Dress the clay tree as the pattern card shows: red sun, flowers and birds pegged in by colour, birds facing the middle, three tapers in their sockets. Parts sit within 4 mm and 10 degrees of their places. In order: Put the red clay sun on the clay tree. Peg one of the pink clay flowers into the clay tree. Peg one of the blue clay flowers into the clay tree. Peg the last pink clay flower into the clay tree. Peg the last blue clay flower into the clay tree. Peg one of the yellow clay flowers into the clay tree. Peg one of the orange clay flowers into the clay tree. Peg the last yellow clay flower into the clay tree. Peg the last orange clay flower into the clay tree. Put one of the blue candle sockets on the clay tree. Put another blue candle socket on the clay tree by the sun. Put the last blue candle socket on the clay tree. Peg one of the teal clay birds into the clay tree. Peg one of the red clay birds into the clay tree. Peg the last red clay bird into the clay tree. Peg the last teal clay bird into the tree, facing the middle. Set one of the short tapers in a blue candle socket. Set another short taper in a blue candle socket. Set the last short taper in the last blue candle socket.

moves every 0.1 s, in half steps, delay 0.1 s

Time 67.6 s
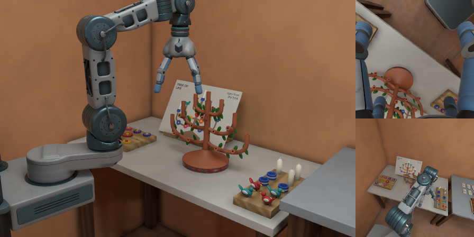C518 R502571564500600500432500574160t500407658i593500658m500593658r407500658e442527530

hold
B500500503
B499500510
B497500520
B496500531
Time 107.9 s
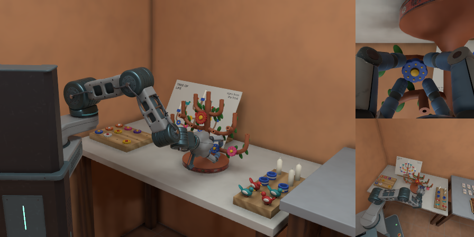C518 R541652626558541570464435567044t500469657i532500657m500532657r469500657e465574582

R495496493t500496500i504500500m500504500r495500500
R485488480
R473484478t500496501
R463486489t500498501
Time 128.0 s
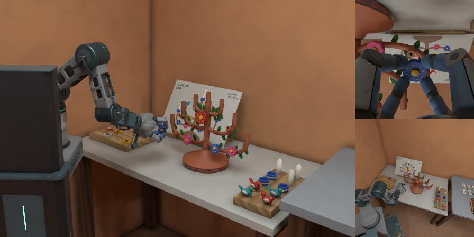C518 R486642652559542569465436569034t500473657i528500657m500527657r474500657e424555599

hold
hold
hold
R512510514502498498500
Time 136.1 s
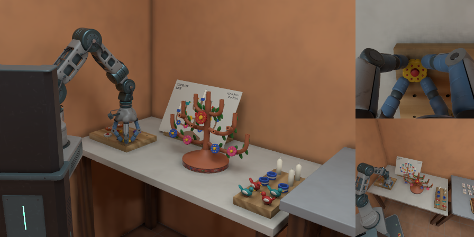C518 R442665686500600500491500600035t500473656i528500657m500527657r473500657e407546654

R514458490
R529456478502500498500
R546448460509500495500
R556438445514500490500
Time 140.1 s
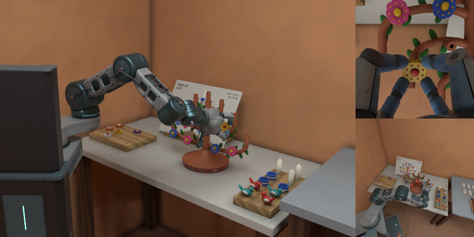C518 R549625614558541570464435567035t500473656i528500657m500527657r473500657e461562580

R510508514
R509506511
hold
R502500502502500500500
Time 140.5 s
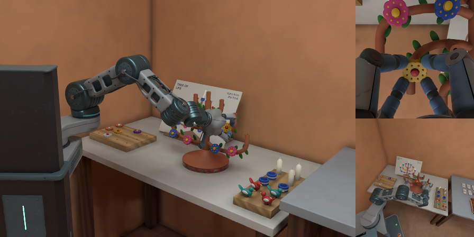C518 R552626617558541570464435567035t500473656i527500657m500527657r473500657e463563581

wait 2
Rt500505498i491500496m500491496r508500497
Rt500499500i500500499m500499500r501500500
Rt500498500i502500500m500502500r498500500
Rt500497500i503500500m500503500r497500500
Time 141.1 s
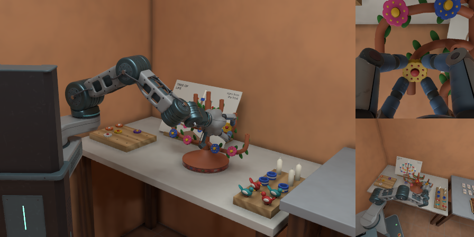C518 R552626617558540570464435567038t500471657i529500656m500528657r472500657e463563581

hold
hold
R491494491t500496500i504500500m500505500r495500500
R479486475t500495500i504500500m500505500r495500500
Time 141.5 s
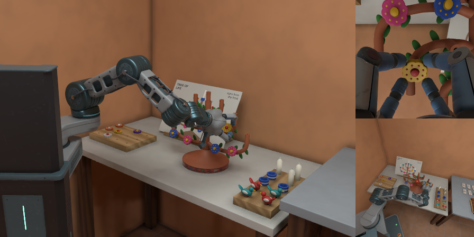C518 R551626617558540571464435567043t500469657i532500657m500531657r469500657e463563581

R461480472t500496501i504500501
R442480484498500502500r497500501
R424486508495500503500t500499501
R411494532493500507500m500501500
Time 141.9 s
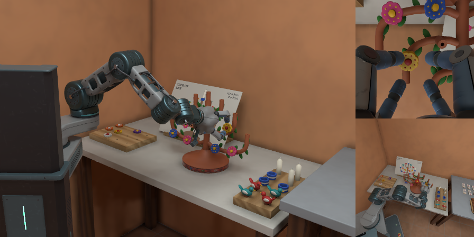C518 R542622613558541570465435568052t500465657i535500657m500535657r465500657e457558580

R406500552490500513500
R407504562486500516500
R410506568485500518500
R413508571485502518500
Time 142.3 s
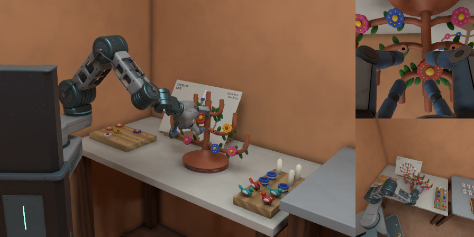C518 R522623624555552566471438573053t500464658i536500658m500536657r464500658e442547591

R417510573483502518500
R417512575483502518500
R419512576483502520500
R421512576483502518500
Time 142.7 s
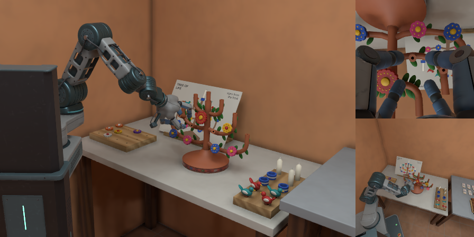C518 R504625639549565558480443580053t500464658i536500658m500536657r464500658e426537606

R421512576483502518500
R421512578483502518500
R424512578483502518500
R424514578484502516500
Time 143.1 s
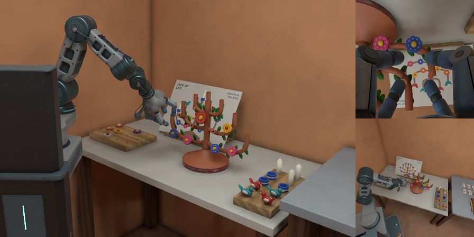C518 R487628656541577549489451586053t500464658i536500658m500536657r464500658e410532619

R424516578484502516500
R424514578484504516500
R426516581482504516500
R426516581482504516500
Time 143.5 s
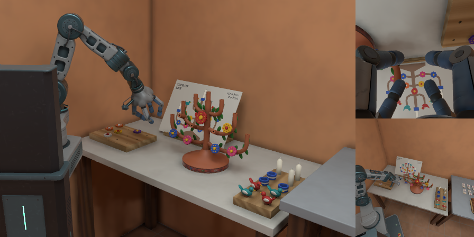C518 R469632675531588537497462593053t500464658i536500658m500536657r464500658e397530629

R426518581484504516500
R426518579484504516500
R428518579484502516500
R428520581484502514500
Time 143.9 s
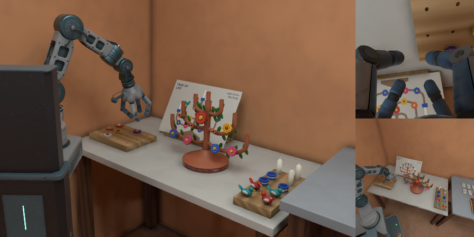C518 R454636689522594526503472596053t500464658i536500658m500536657r464500658e394532636

R426522581484504514500
R426524581484504514500
R428526579484504516500
R430528579484504516500
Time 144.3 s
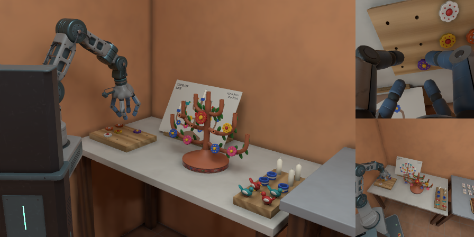C518 R437642709510599512509487599053t500464658i536500658m500536657r464500658e393539652

R431530577486502514500
R429534577486502512500
R431538573491502509500
R436544568495502505500
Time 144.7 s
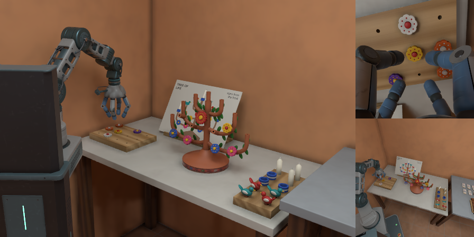C518 R421649725502600501512499599053t500464658i536500658m500536657r464500658e393549667

R446546553497500504500
R465546533
R485534518
R497514506
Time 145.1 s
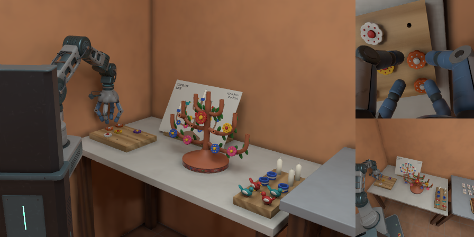C518 R413658733500600499513501599053t500464658i536500658m500536657r464500658e392557675

hold
hold
R500500500
R500502500
R500514500
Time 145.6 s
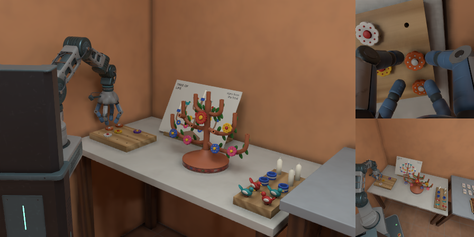C518 R413658733500600500512500599053t500464658i536500658m500536657r464500658e392557675

R500526500
R500532500
R500530500
R500526500
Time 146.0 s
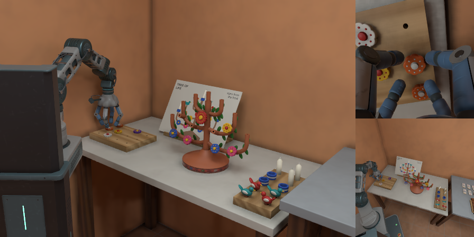C518 R413663733500600500512500599053t500464658i536500658m500536657r464500658e392559676

R502520500
R502514500
R500508500
hold
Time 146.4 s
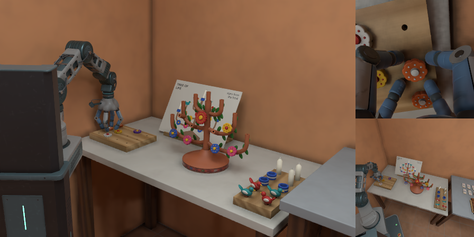C518 R413668733500600500513500599053t500464658i536500658m500536657r464500658e393562677

hold
Rt500505500i495500500m500496500r505500500
hold
Rt500506500i495500500m500496500r506500500
Rt500505500i495500500m500496500r506500500
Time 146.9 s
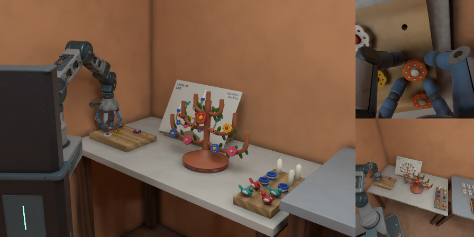C518 R413668733500600500512500599047t500467658i533500658m500534657r467500658e393562677

Rt500505500i495500500m500496500r506500500
Rt500506500i495500500m500496500r506500500
Rt500506500i498500500m500496501r506500500
Rt500503499i496500498m500497499r505500498
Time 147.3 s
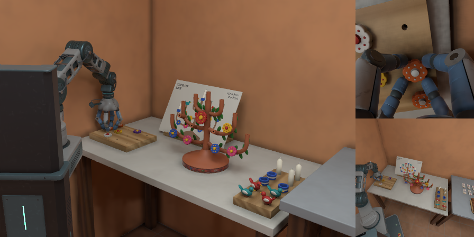C518 R413667733500600500513500599038t500473658i529500658m500530658r472500658e393562677

Rt500507496i489500495m500490496r512500495
Rt500511494i482500492m500483492r518500491
R500502500t500512494i481500491m500481491r519500491
R498488500m500482492
R498472500e491490489
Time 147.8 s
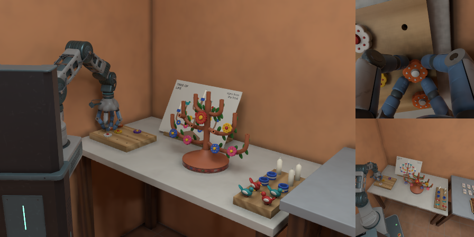C518 R413668733500600500512500599035t500474657i527500657m500529657r473500657e393562677

R500462500i482500492
R502460498
R513452494502500498500
R527442482502502498500
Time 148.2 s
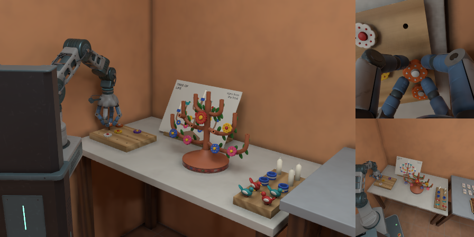C518 R413660733500600500512500599035t500474657i527500657m500528657r473500657e391557674

R543434466505504495500
R559434452509506491500
R563440440514508490500
R564446432516510488500
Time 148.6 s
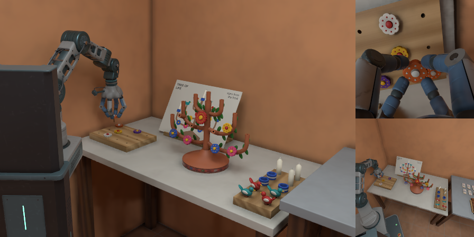C518 R424646725505600507516493599035t500474657i527500657m500528657r473500657e392545662

R565454426518510486500
R565460422518510486500
R566464418518510486500
R564470416518510486500
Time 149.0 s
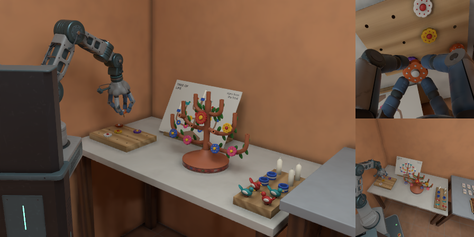C518 R436637711514597518521479596035t500474657i527500657m500528657r473500657e390537649

R562474414518510486500
R562478414520510489500
R562480414520510489500
R563484412520510489500
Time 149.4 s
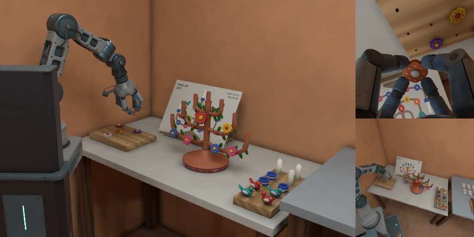C518 R452631691527591532525461589035t500474657i527500657m500528657r473500657e387530632

R563488410520508489500
R563490410522508489500
R565492412522510489500t500510496i482501492m500481491r518501492
R565494412521510491500
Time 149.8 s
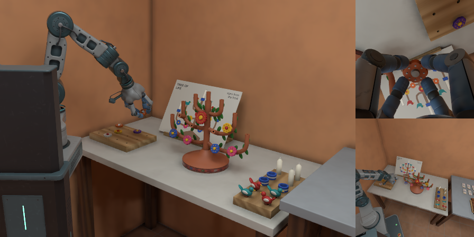C518 R466628672537582544527446580035t500474657i527500657m500528657r473500657e391528625

R565496412521508491500
R567498412521506491500e570512461
R568500415523506491500i482501492r518501491e580522449
R570500417524508489500i482501492r518501491
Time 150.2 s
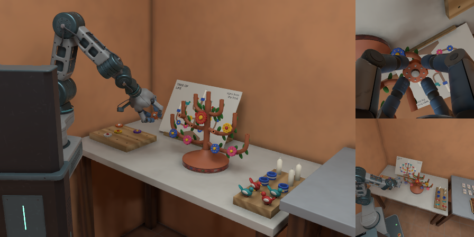C518 R480626653545571554526432568035t500474657i527500657m500528657r473500657e405531617

R576502418524508489500i482501492r518501491
R578502420523506491500i482501492r518501492
R577504424523506491500i482501492r518501492
R581504428523506491500i482501492r518501492
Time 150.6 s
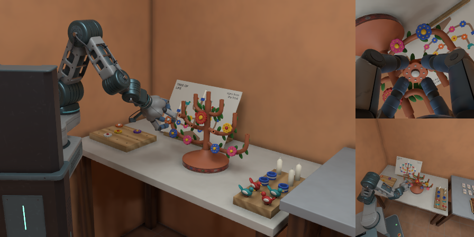C518 R494626638552559561524421556035t500474657i527500657m500528657r473500657e419536605

R586504433523506491500i482501492r518501492
R589506438519504493500i482501492m501481491r518501492
R590506450515502496500i482502492m501481491r518502492
R588504462508502497500i482502492m501481491r518502492
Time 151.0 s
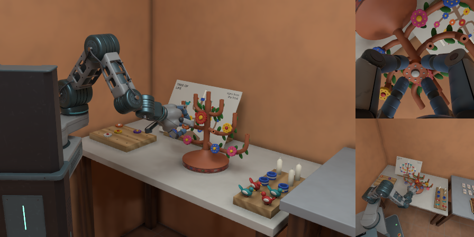C518 R512627623557546568521412542035t500474657i527500657m500528657r473500657e436547589

R572504478i482502492m501481491r518502492
R550502491i482502492m501481491r518502492
R526500500i482502492m501481491r518502492
Ri482502492m501481491r518502492
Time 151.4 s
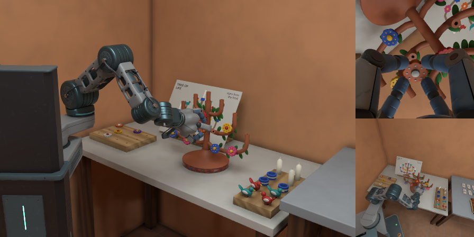C518 R529628617558542569520410538035t500474657i527500657m500528657r473500657e448555583

Ri482502492m501481491r518502492
Ri482502492m501481491r518502492
R502502502i482502492m501481491r518502492
R510508514502500498500i482502492m501481491r518502492
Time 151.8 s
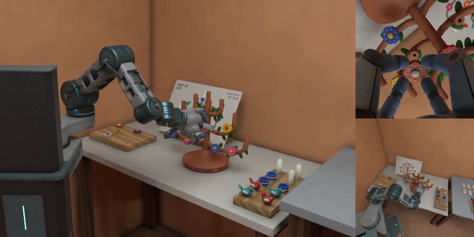C518 R529628617559542569520410538035t500474657i527500657m500528657r473500657e448555584

R519516525i482502492m501481491r518502492
R521516525502500498500i482502492m501481491r518502492
R517514521i482502492m501481491r518502492
R512510514i482502492m501481491r518502492
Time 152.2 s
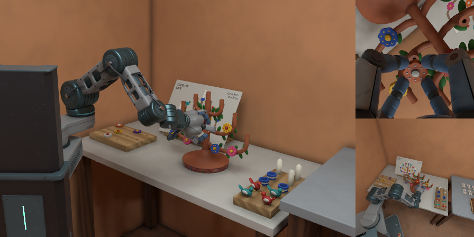C518 R533631622559541570519409537035t500474657i527500657m500528657r473500657e452558585

R512508514i482502492m501481491r518502492
R512508514i482502492m501481491r518502492
R512510516i482502492m501481491r518502492
R512510516i482502492m501481491r518502492
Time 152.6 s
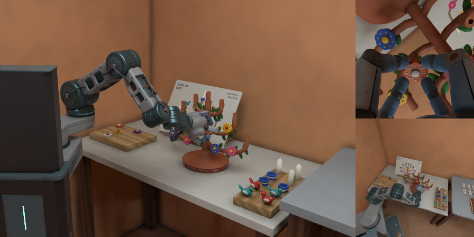C518 R536633625559541570519409537035t500474657i527500657m500528657r473500657e455560586

R512508516i482502492m501481491r518502492
R511506512i482502492m501481490r518502492
R507506509i482502492m501481490r518502492
Ri482502492m501481491r518502492
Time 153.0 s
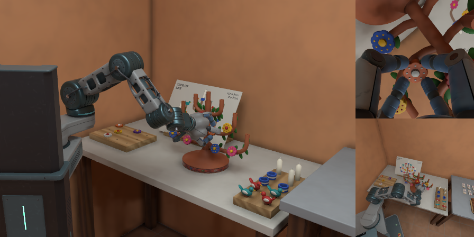C518 R538634628559541570519409537035t500474657i527500657m500528657r473500657e456561588

R502502502i482502492m501481491r518502492
Ri482502492m501481491r518502492
Ri482502492m501481491r518502492
Rt500507498i486502495m501485494r514502495
Rt500502499i495501498m500495498r505501498
Rt500499500i501500500m500501500r499500500
Rt500497500i503500500m500503500r497500500
Rt500496500i504500500m500503500r496500500
R502500502
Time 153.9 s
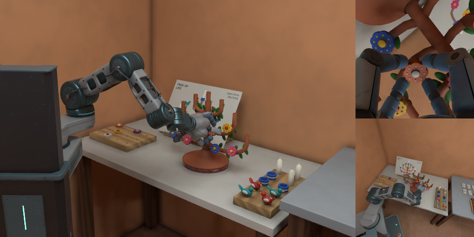C518 R538635628559541570519409537041t500471657i530500657m500531657r470500657e457561588

Rm500501500
Rm500498500
R498498498t500496500i503500500m500502500r496500500
R486490484t500495500i504500500m500503500
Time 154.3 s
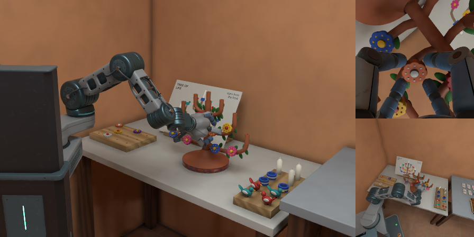C518 R538634628559541570519409537044t500469657i532500657m500532657r468500657e456561588

R470482472
R446478466498498502500r498500500
R427480474492496501500
R409488501484494502500m500501500
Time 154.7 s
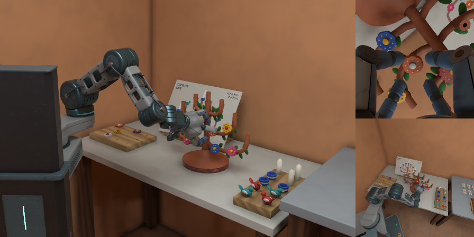C518 R528631622559543569519410539051t500464657i536500657m500535657r464500657e448555586

R401498529475492503500
R402504553469488504500m500501501
R406508564467486505500
R413508571467486505500
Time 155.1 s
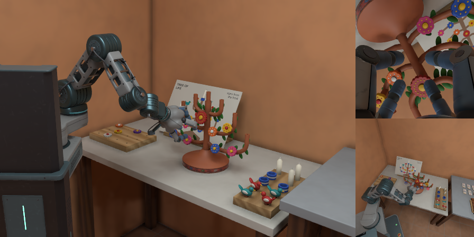C518 R507631631553557563518420558052t500464657i536500657m500536657r464500657e432543598

R417508575467486505500
R418506579469486506500
R420506582469484506500
R424506584469484508500
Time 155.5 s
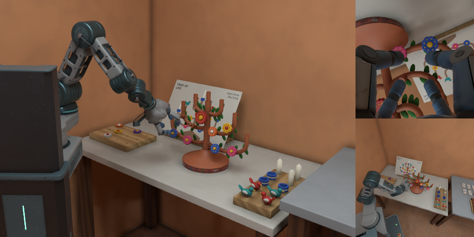C518 R491633645546570554514434574053t500464657i536500657m500536658r464500657e419536611

R426506585469484508500
R428508585469482508500
R428508585471482508500
R429510587472482510500
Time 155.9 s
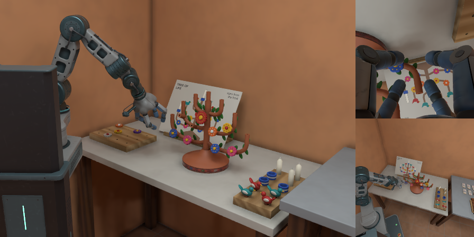C518 R473635665534585540505455589053t500464657i536500657m500536658r464500657e401532626

R429512587472482510500
R431514587472480510500
R432516585474480511500
R434518586474480513500
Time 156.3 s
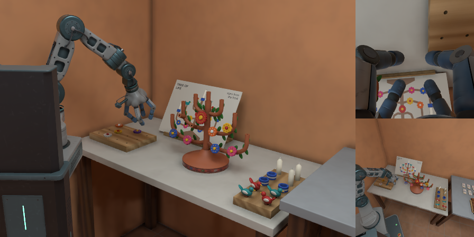C518 R458639684522594526495474596053t500464657i536500657m500536658r464500657e396533636

R434522586474478513500
R434526586476478513500
R434530586478480513500
R434536584480480515500
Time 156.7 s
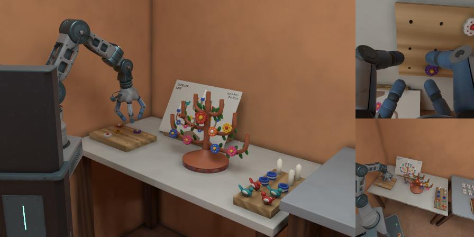C518 R445643700511599513483489598053t500464657i536500657m500536658r464500657e397537646

R434542580482482514500
R439546574486486510500
R444548567493490507500
R459544551
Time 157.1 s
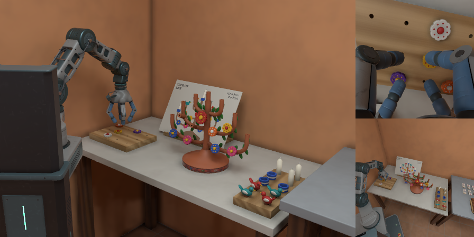C518 R431652716501600500472500596053t500464657i536500657m500536658r464500657e399547662

R474534531
R488518514
hold
hold
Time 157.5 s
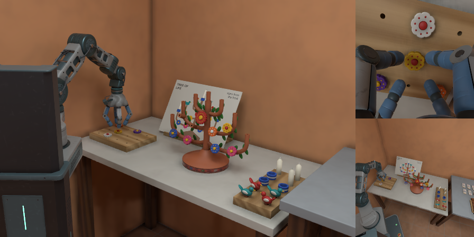C518 R426659722500600500471500596053t500464657i536500657m500536658r464500657e398553669

R500498498
R500502500
R500512500
R500524500
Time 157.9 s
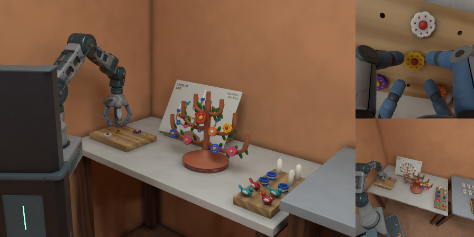C518 R426659722500600501471499596053t500464657i536500657m500536658r464500657e398554669

R500532500
R502532500e501524510
R502526500e499520508
R498520500500500500500
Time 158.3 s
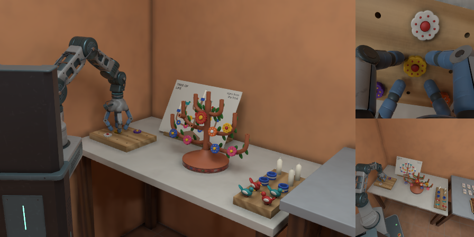C518 R427665722500600500471499596053t500464657i536500657m500536658r464500657e399557671

R500514500
R500508500
hold
hold
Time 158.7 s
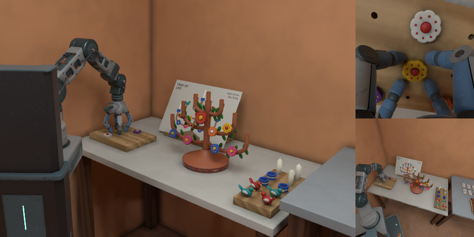C518 R427668722500600501471499596052t500464657i536500657m500536658r464500657e399558672

R500502500
Rt500504500i496500500m500495500r505500500
hold
Ri496500500m500495500
Rt500504500i496500500m500494500r505500500
Ri496500500m500495500r505500500
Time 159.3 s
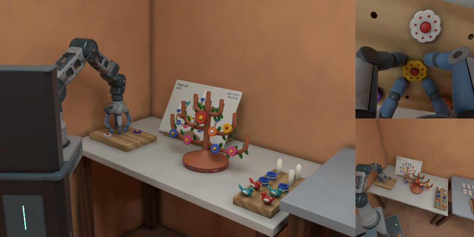C518 R427668722500600501471499596045t500468657i532500657m500532658r468500657e399558672

Rt500504500i496500500m500494500r505500500
Rt500504500i496500500m500494500r505500500
Rt500499500i499500500m500499499r501500500
Rt500503498i493500497m500492496r507500497
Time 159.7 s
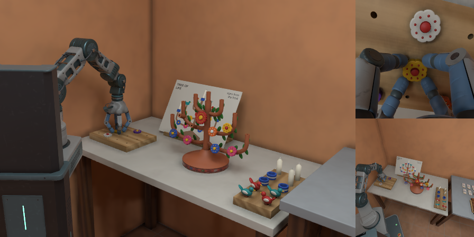C518 R427668723500600501471499596038t500471658i529500658m500528658r472500658e399558672

Rt500508496i486500494m500485493r514500493
Rt500512495i482500491m500481491r519500491
Ri482500492m500482492
R500492500i483500493
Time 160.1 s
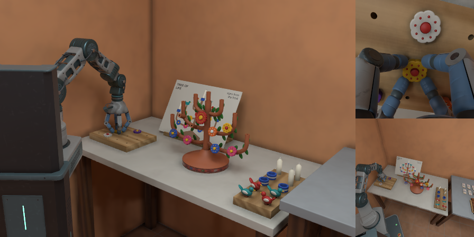C518 R426668722500600501471499596035t500472656i528500657m500527657r474500657e399559672

R500478500
R500466500
R500462500
R507460491
